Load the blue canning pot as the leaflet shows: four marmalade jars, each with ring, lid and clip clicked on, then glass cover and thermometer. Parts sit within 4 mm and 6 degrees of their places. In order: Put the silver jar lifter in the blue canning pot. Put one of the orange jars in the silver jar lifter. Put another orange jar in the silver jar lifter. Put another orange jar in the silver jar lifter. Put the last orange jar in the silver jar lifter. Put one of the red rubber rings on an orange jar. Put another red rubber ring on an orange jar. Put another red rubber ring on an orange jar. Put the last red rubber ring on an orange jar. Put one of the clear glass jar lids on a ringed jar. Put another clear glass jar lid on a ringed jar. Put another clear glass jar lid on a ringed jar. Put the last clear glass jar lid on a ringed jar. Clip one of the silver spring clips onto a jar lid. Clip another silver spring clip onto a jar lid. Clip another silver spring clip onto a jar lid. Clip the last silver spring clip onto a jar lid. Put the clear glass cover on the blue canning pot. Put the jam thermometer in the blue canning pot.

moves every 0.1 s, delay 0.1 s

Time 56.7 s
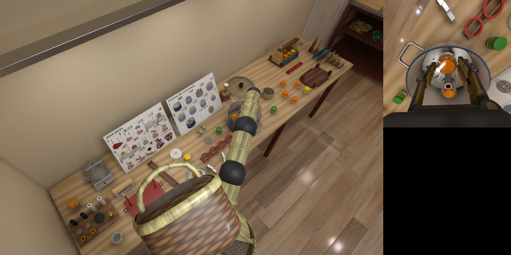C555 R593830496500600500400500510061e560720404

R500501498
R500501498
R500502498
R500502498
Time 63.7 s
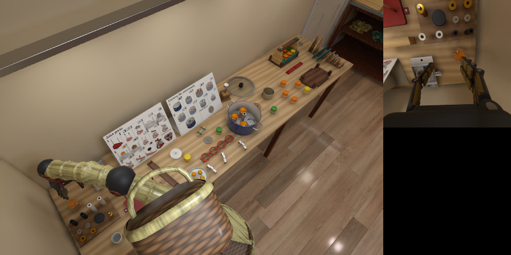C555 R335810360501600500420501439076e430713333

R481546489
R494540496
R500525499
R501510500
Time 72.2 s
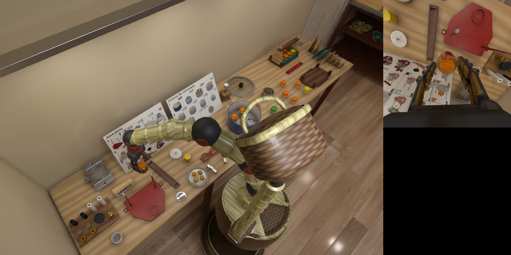C555 R434804405500600500454500411062e524680381

B496428501
B496427501
R501498500 B495426501
B495425501
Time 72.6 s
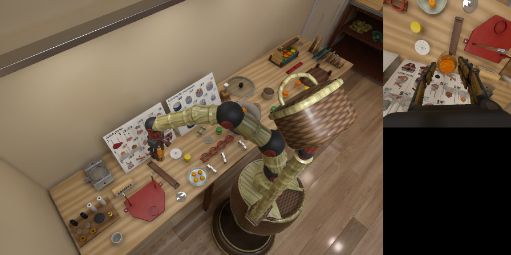C555 R458804425500600500454500411062e548680401

B495424501
B495425501
B496425500
B496426500
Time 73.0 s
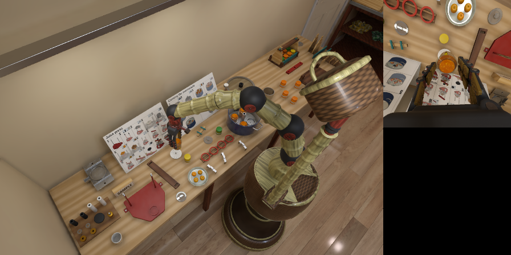C555 R483804445500600500454500411062e573680422

B495427501
B495429501
B496430501
B496432501
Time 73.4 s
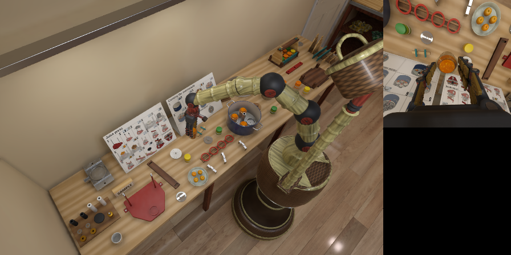C555 R507804465500600500454500411062e597680442

B496434501
B496437500
B496440500
B496443501
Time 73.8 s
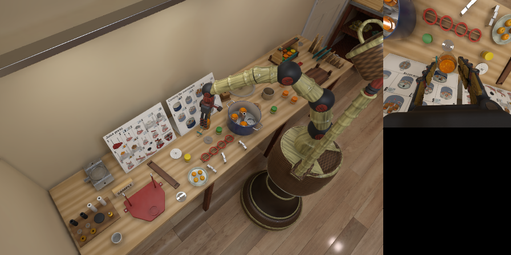C555 R528804483500600500454500411062e618680459

B497446501
B497450501
B497453501
B497457500
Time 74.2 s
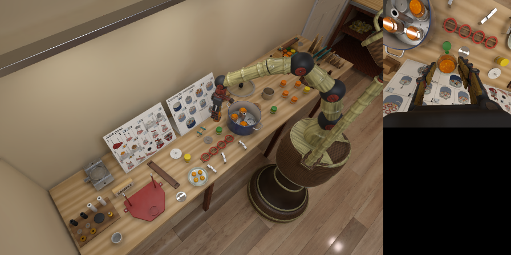C555 R546804498500600500455500411062e635680474

B498462500
B498466500
B498470501
B498475501
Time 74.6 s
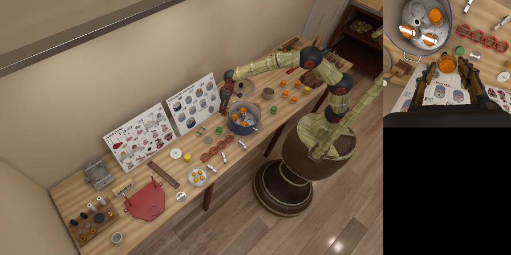C555 R558804508500600500455500411062e646680483

B499480500
B499484500
B499489500
B500494500
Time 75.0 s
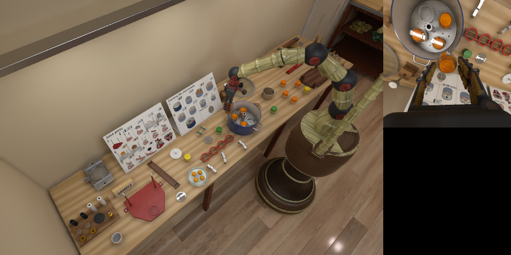C555 R564804513500600500455500411062e652680488

hold
hold
hold
hold
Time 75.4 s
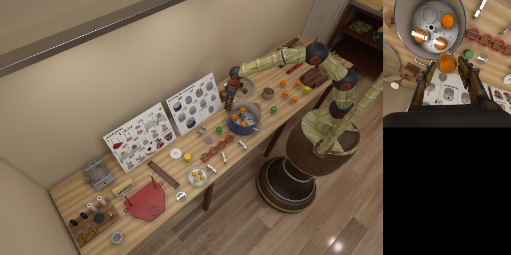C555 R565804514500600500455500411062e652680488

hold
R502491500
R503483500
R507471499
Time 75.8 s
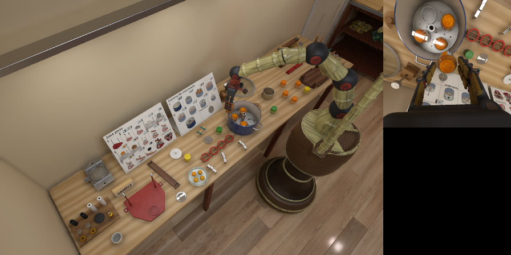C555 R565802514500600500455500411062e653678488

R516463499500499500500
R533464499500493500500
R550473498500487500500
R560485498500485500500
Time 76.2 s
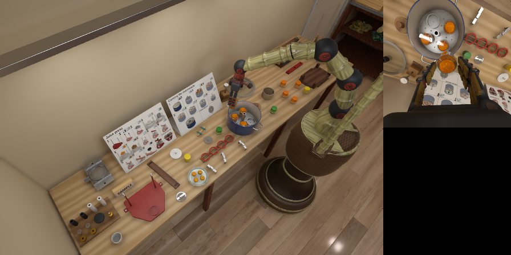C555 R575789513499600500461500408062e668668485

R562495497500484499500
R560506497500483498500
R555516498500484498500
R541533499500490499500
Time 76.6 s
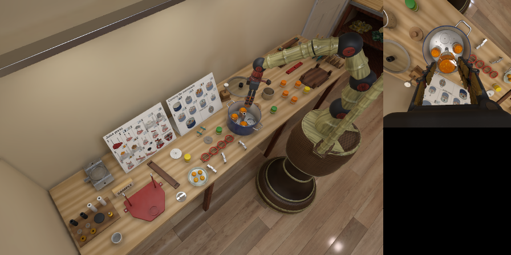C555 R601789512499600500485500401062e685662482

R526548499
R512557499
R503558500
R501551500
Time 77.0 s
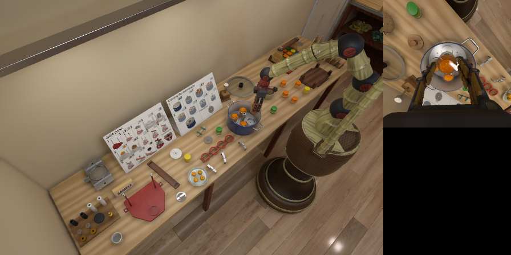C555 R610811512500600500491500400062e676668486

R502542500
R503528499
R503516499
R501505500
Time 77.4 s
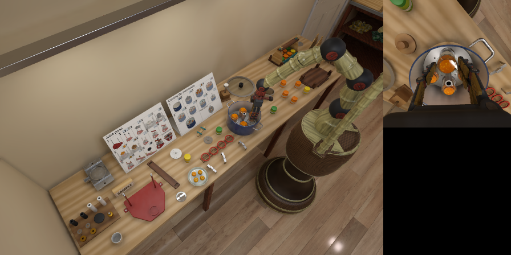C555 R610828512500600500491500400062e668675489

hold
R501498500
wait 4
R502498500
hold
hold
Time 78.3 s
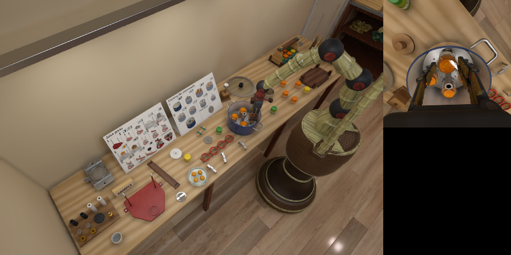C555 R610830512500600500490500400062e668675489

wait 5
R501499499
R501501498
R502502499
R502502500
R501502500
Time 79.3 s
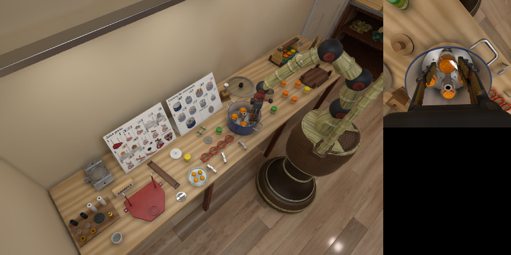C555 R610831511500600500490500400062e667676489

R501503500
R501503500
R501502500
R501502500
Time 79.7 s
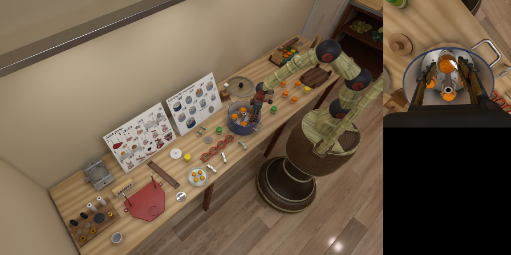C555 R610833511500600500490500400062e665677490

R502503500
R502503500
R501502500
R501502500
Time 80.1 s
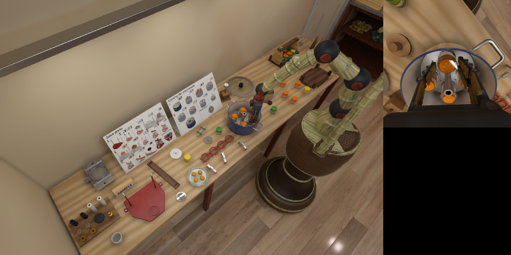C555 R610836511500600500490500400062e664679490

R501501500
R501498500
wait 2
R502498500
hold
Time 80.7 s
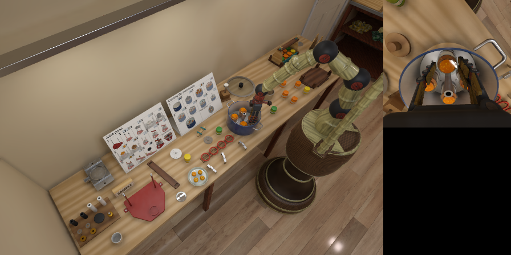C555 R610836511500600500491500400062e664679490

hold
R502498500500500500513
hold
hold
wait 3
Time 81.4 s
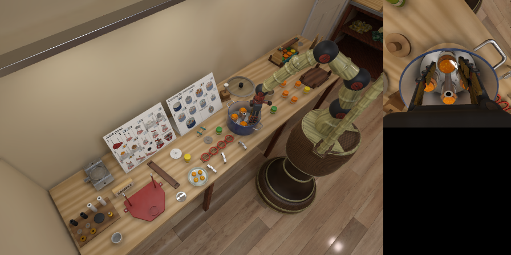C555 R610836511500600500491500400070e664679490

hold
hold
R501492500
R501484500
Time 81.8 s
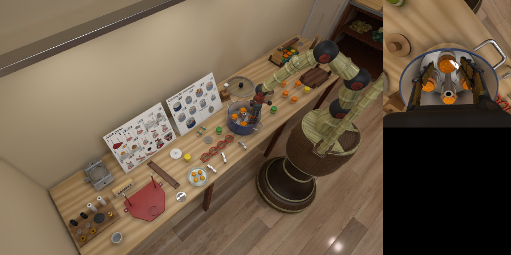C555 R610836511500600500491500400075e664678490

R501470500
R501457499
R499446496
R495443490500499500488
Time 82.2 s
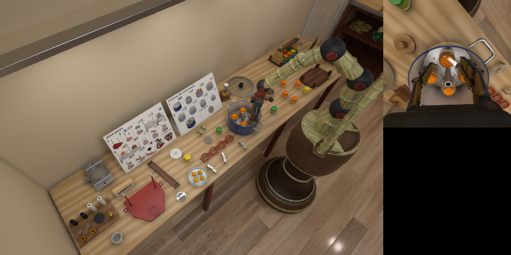C555 R610819511499600500490500400075e675670486

R483453477502494500500
R472468463503488500477
R465484453504485500500
R463494450504486501465
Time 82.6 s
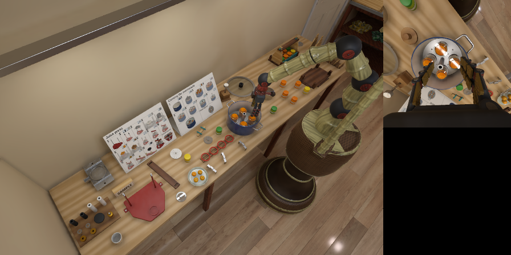C555 R601804499499600504502504400074e677666477

R463498450503486502500
R464499451503486502465
R465501451503486501500
R466507452503486501469
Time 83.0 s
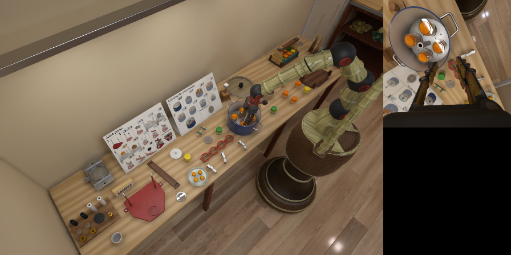C555 R584804478496599510523510403043e667670469

R473525464504486501500
R482543478504486501500
R490555493502490501500
R495558503
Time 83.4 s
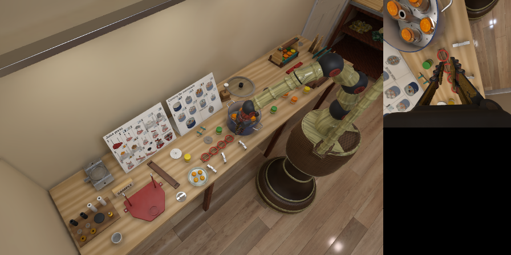C555 R573818464494599515542516411017e653680462

R499555508
R499546508
R499531506
R501518503
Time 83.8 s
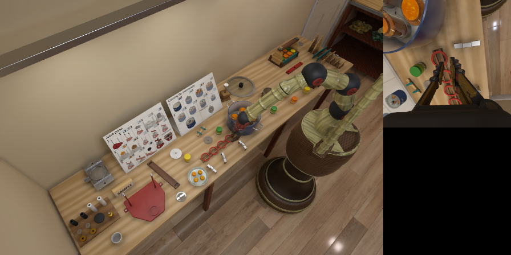C555 R571840467494599515544516411017e643692463

R502507502
hold
R501499501
R501499500
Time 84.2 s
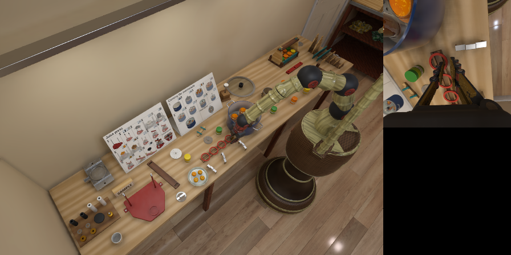C555 R571844468493599515544516411017e642693463

hold
hold
R501499500
R499500501
R498501502
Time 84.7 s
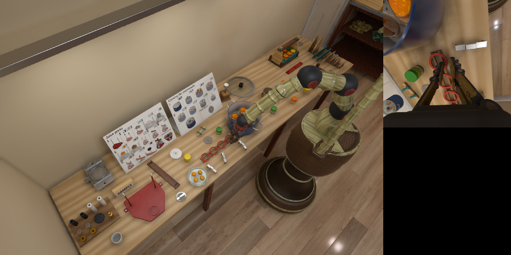C555 R571844468493599515544516411017e642693463

R499502502
R500503501
R501503500
R501502500
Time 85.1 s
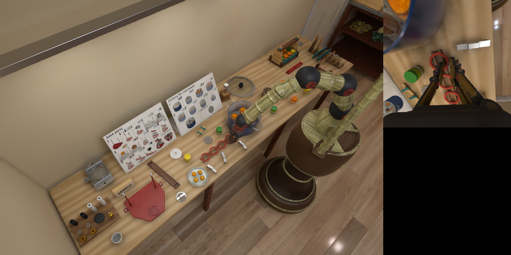C555 R570846468493599515544516411017e640695463

R501502501
R501503501
R501503500
R501503500
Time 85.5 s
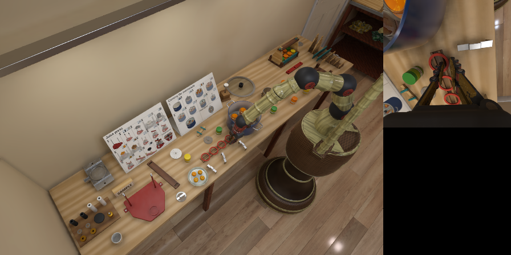C555 R570848469493599515544516411017e639696463

R501502500
R502501500
R502498500
hold
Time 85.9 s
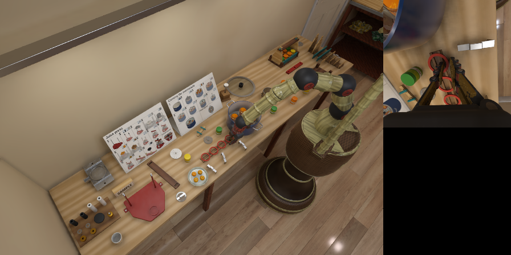C555 R570849469493599515544516411017e639697463

hold
R501498500
hold
hold
R501499500500500500483
R501500500
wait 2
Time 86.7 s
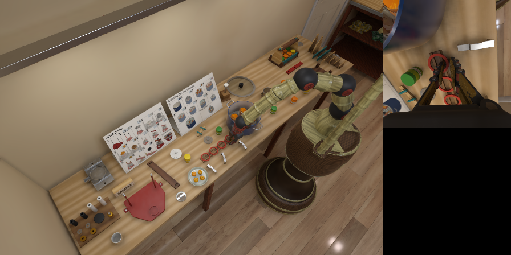C555 R570849469493599515544516411014e639697463

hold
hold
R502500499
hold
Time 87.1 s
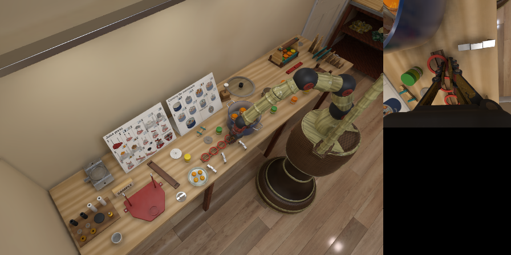C555 R570849469493599515543516411007e639697463

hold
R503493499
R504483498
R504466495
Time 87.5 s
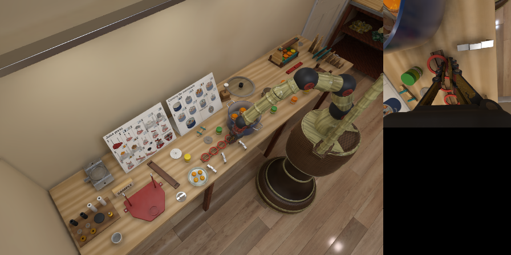C555 R570846468493599515544516411007e640695463

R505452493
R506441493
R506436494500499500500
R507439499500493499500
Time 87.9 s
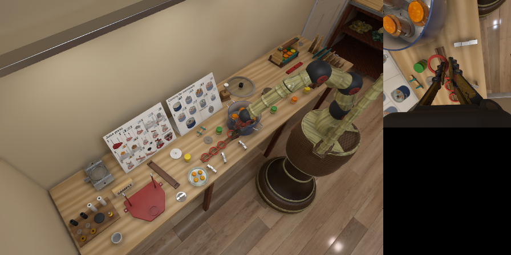C555 R572823465492599515544517412008e653681462

R509447506499484497500
R515461516499476497500
R524474527499470497500
R534485536499468498500
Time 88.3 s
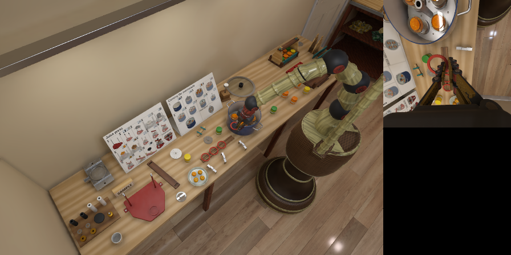C555 R578806472491599510571514431007e666670467

R542492541499468498500
R543499541500467499500
R539505537500468500500
R531519531500473499500
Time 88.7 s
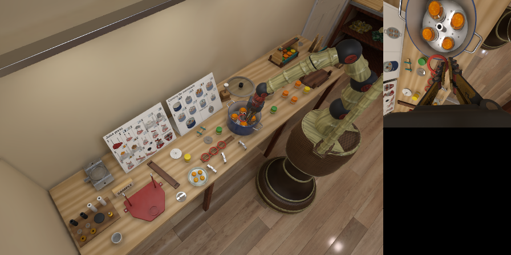C555 R595806489488599503595512472007e679665475

R523532525501480499500
R510543515501489500500
R502546506
R499535501
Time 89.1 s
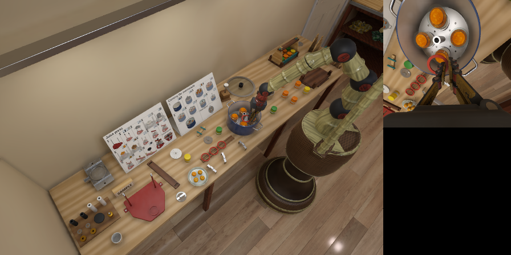C555 R601823496489599500599511490007e671671480

R499520499
R500507499
hold
hold
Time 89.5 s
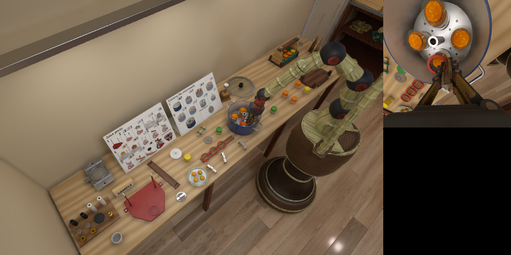C555 R600829496488599501599512490007e667674481

hold
R501499500
hold
hold
hold
